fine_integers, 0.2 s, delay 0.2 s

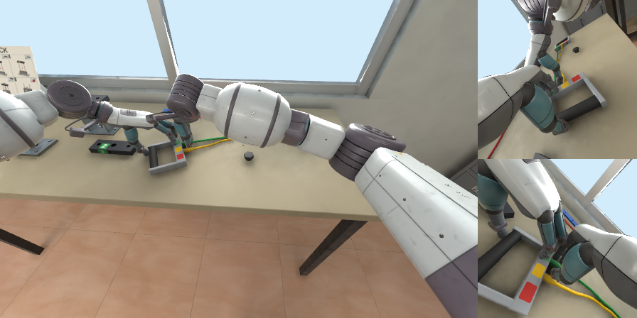R 779 175 21, 1 0 -100, 93 37 1, 22, tips 21 37 153, 30 79 155, 6 79 155. L 740 268 34, 9 -18 -98, -37 91 -20, 79, tips 21 -9 153, 30 -109 154, 7 -109 153. Base. Camera 253 -3 441, 71 -2 -70, -3 -100 0
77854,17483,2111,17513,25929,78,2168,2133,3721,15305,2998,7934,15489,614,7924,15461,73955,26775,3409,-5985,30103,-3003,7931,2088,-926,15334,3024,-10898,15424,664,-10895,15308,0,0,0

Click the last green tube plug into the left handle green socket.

77928,17494,1804,17520,25959,48,950,2108,4347,15335,2997,7096,15501,615,7192,15469,73933,26725,1084,-6050,30426,-1907,6471,2166,-1657,15319,2995,-10091,15417,615,-10560,15393,-4,-1,-1
